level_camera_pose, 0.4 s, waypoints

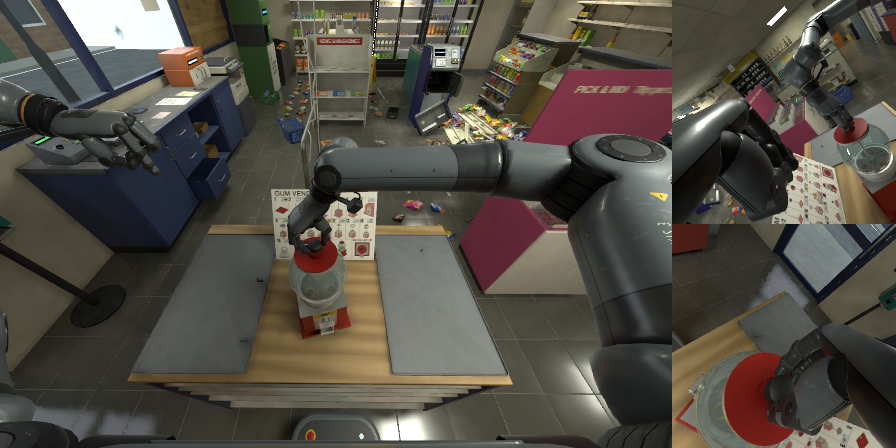R -52 427 344, 19 98 4, -95 19 -25, 26, tips 16 25 124, 25 68 125, 6 67 124, -13 41 60. L -362 241 389, 40 91 9, -89 41 -19, 0, tips 24 -44 81, 23 -47 124, 6 -44 75, -13 -41 67. Base. Head 0 46. Camera 805, 0 72 70, 100 0 0
R487607336519598504405519475026t500500500i500500500m500500500r500500500 L410560347540591509411541481000t500500500i500500500m500500500r500500500 B500500500 E500500

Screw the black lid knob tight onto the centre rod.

R487607336516598491417518552011t502519495i499490498m500493498r500501497 L409560347t500499499r500500501
